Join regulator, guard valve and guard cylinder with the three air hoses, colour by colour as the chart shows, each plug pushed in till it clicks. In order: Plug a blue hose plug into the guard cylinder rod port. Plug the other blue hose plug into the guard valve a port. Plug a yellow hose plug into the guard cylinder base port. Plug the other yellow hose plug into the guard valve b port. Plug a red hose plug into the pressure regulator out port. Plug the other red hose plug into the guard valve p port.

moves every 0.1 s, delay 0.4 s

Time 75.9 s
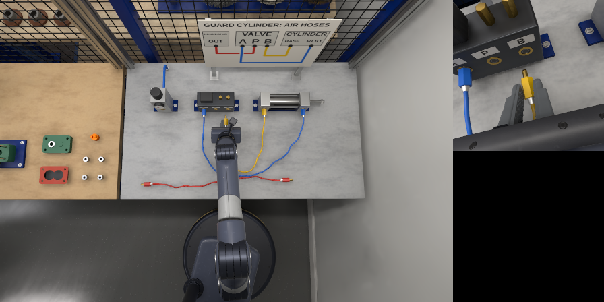C582 R500769319500574567600500501017e505691202

R506493508
R505495508
R503496508
R501498509
R501499510
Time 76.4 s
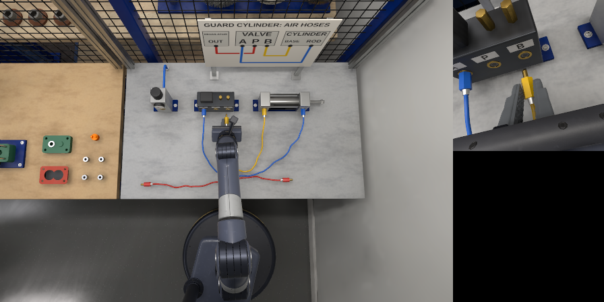C582 R501768322500575566600500501017e505692203

R501499510
R500498512
R499498514
R499498511
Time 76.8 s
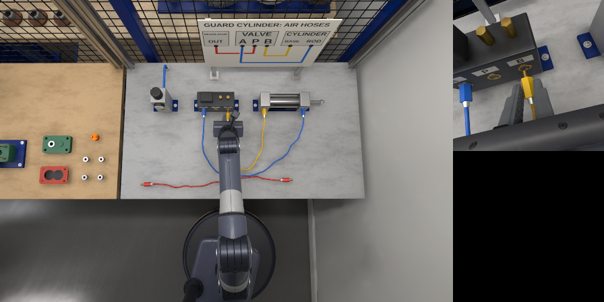C582 R502767326500575566600500501017e505694207

hold
hold
R500498501
R500498497
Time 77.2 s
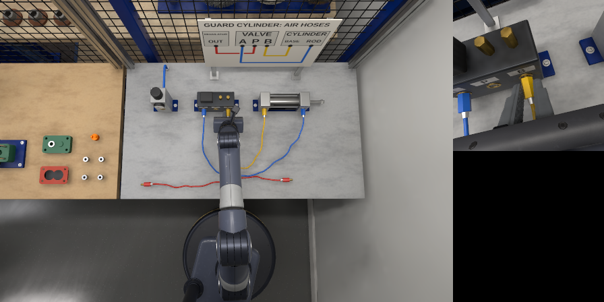C582 R502767329500576565600500501017e505696210

R500498496
hold
hold
R499498497499499500517
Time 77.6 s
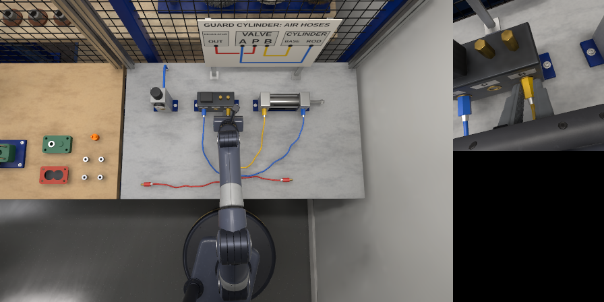C582 R502767329500576565600500501017e505696210

hold
R500498497500500500500
hold
hold
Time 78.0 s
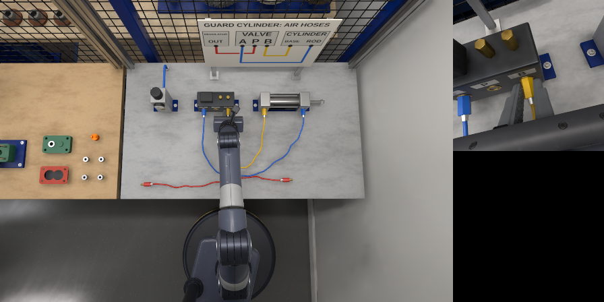C582 R502767329500575566600500501017e505695209

hold
R501491491
R500483483
R497478476500498500500
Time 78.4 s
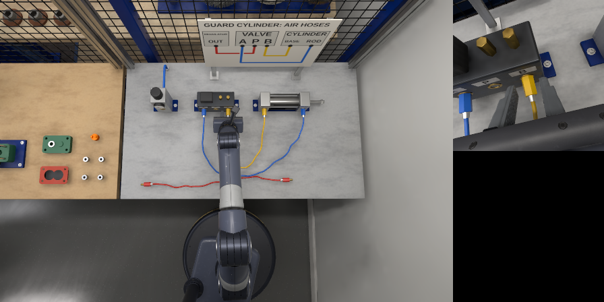C582 R502767328500575566600499501034e505695209

R494479472500494500500
R487481470500489501500
R480486470500484501500
R474493472500482500500
R471497473500481500500
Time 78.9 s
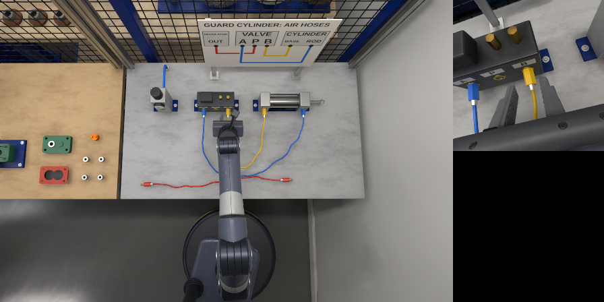C582 R501760321498575566600499504034e506689198

R469499474500481500500
R469499474500481501500
R470500474500481501500
R471500474500481500500
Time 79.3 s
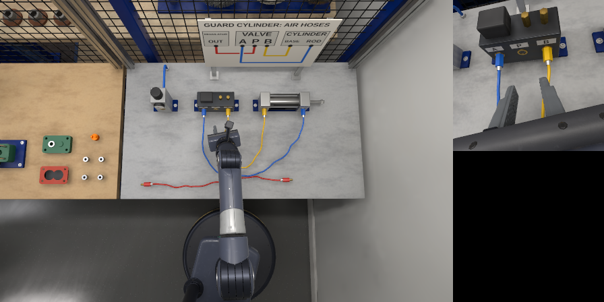C582 R493755310485575565597499524034e506686190

R470500474500481500500
R470499473500481501500
R470499473500481501500
R471500473500481501500
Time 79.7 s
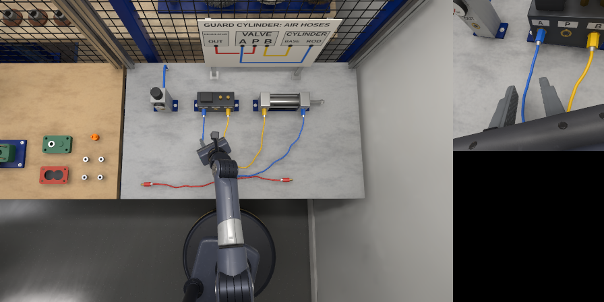C582 R478755297465575557585499553034e505683183

R471500473500481500500
R472500473500482500500
R471500473499481501500
R472500474499481501500
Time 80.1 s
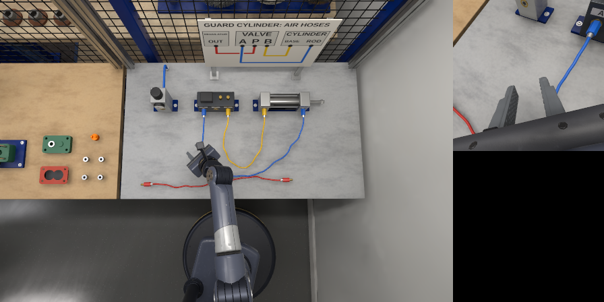C582 R464755286450575544566499575034e505683179

R472501473500481500500
R473502473500482500500
R473505474500482501500
R473509476500482501500
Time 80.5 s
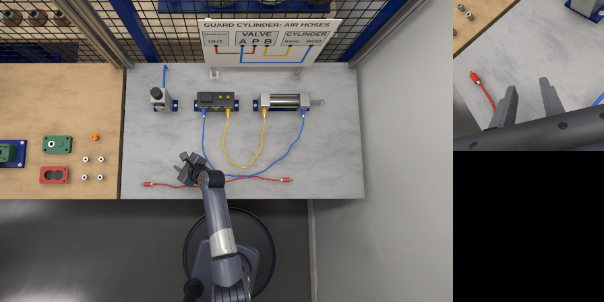C582 R451755274440575528542500591034e503682179

R476513479500483500500
R481517483500486500500
R486519488500491501500
R490519493499495501500
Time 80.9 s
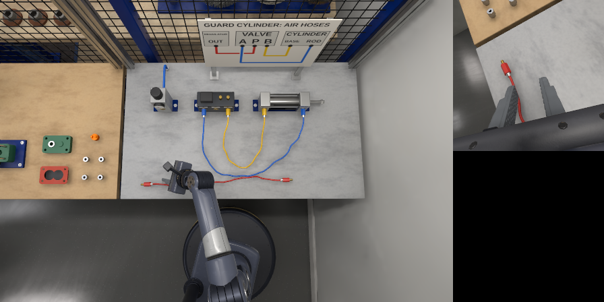C582 R438757262434574511515500599034e500683181

R495511497
R499504499
hold
hold
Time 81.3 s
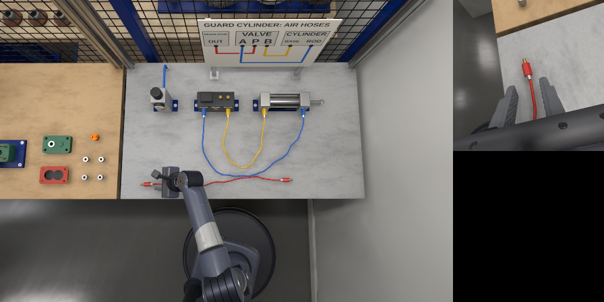C582 R430765256433574498497500600034e497685186

R490507500501500499500
R479515500
R479518500500501499500
R483517500
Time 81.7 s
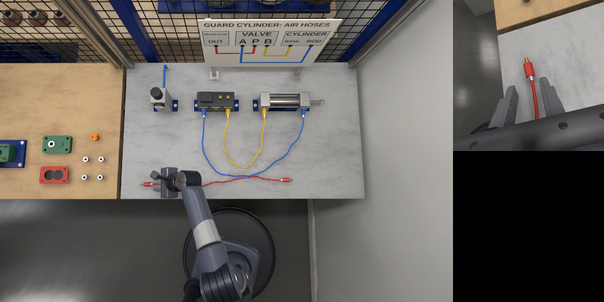C582 R429768256433574497496500600034e497685186

R487515499
R491512499
R496507499
hold
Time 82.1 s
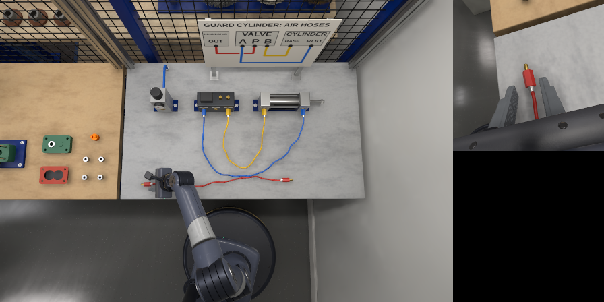C582 R421774256434575498497500600034e492687191

hold
R501499500500500500467
hold
hold
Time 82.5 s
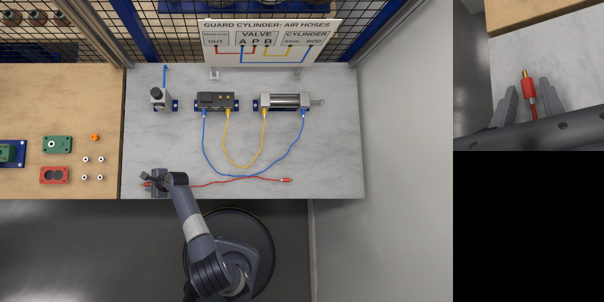C582 R418779256434575498497500600034e490689193

hold
hold
hold
hold
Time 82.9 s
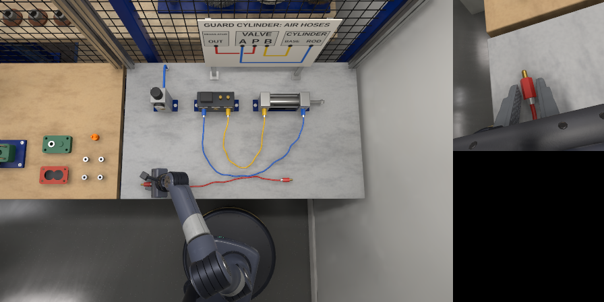C582 R418779256434575498497500600018e490689193

hold
R501490507500502500500
R501481514500504500500
R502478516500509500500
R501478517500514501500
R502479518501516500500
